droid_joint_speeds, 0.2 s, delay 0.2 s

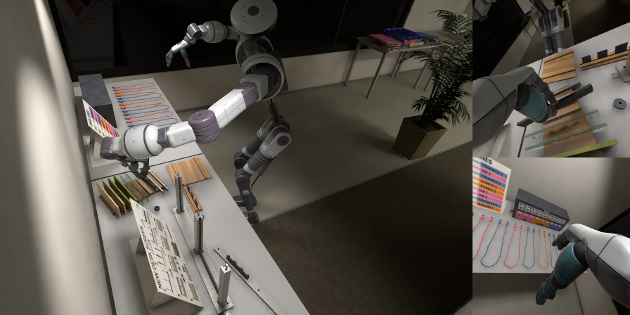R joints 21 86 9 132 -113 71 -136, 561 -407 350, 0 0 -100, 100 0 0, 119, tips 21 -14 152, 30 130 154, 6 130 155. L joints 103 57 -102 65 123 -93 -129, 664 506 112, 0 1 -100, 67 74 0, 2, tips 22 -47 153, 30 -69 155, 5 -70 154. Torso joints 481. Base. Camera 309 1618 1150, -9 -77 -63, -100 5 8

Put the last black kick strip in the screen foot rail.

[-0.02, -0.07, 0.07, 0.01, -0.02, 0.07, -0.03, 0.00, 0.000, 0.000, 0.000, 0.000, 0.000, 0.000, 0.000, 0.000, 0.000, 0.04, 0.37, 0.11, 0.28, 0.12, 0.20, 0.55, 1.00, 0.000, 0.000, 0.000, 0.000, 0.000, 0.000, 0.000, 0.000, 0.000, 0.000, 0.000, 0.000, 0.00]
